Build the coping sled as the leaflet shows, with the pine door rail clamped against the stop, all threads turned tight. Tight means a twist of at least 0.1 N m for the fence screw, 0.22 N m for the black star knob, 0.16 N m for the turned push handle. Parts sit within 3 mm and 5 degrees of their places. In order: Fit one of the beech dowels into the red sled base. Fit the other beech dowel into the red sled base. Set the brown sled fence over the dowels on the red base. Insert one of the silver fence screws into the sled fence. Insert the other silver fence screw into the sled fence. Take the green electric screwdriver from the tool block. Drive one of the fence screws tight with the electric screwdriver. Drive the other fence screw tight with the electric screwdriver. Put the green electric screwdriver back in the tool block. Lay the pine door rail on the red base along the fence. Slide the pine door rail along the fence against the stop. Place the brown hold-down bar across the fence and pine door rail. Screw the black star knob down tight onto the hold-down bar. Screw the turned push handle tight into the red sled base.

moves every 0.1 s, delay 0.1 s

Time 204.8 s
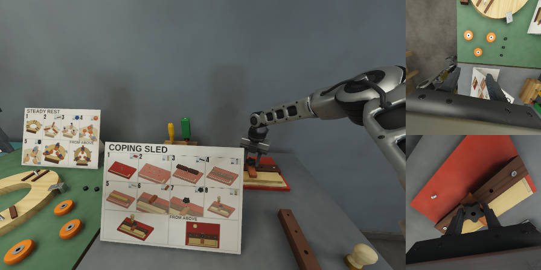C528 R554606371500600500582500443043e576517312 L391545302500600500522500597058e378509234 E483529

R500499501500519500500
R500499501500519499500
R500499501500519499500
R500499500500519500500e503502500
R500499500500519500500
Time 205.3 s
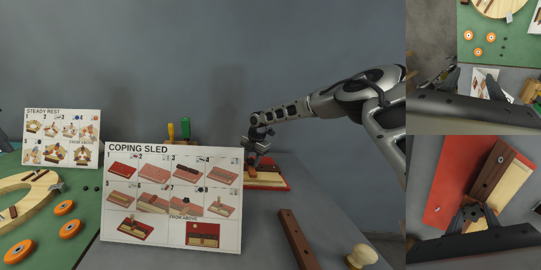C528 R554606371500600500557500418043e575516312 L391545302500600500522500597058e378509234 E483529

R500499500500519500500
R500499500500519500500
R500499500500519500500
R500499500500519500500e502502500
R500499500500519499500
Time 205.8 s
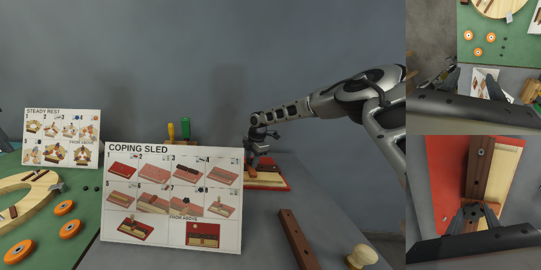C528 R554606371500600500525500403043e576516312 L391545302500600500522500597058e378509234 E483529

R500499500500519500500
R500499500500519500500
R500499500500519500500
R500499500500519500500e503502500
R500499500500519500500
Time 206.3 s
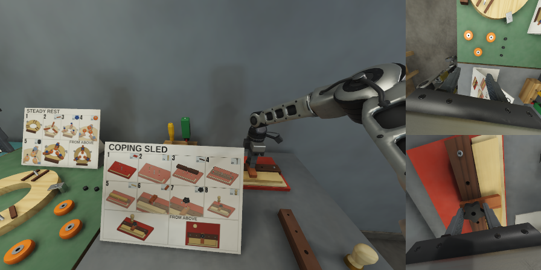C528 R554606371500600500489500401043e575516312 L391545302500600500522500597058e378509234 E483529

R500499500500519500500
R500499500500519500500
R500499500500519500500
R500499500500518500500
R500499500500511500500
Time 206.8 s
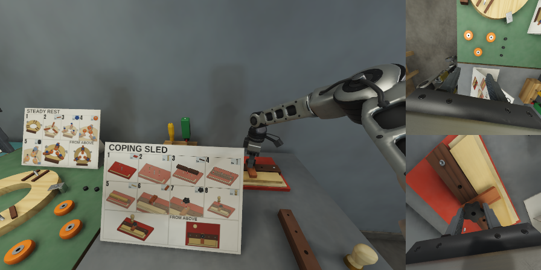C528 R554606371500600500456500410043e575516312 L391545302500600500522500597058e378509234 E483529

hold
R500499500500502500500
hold
hold
hold
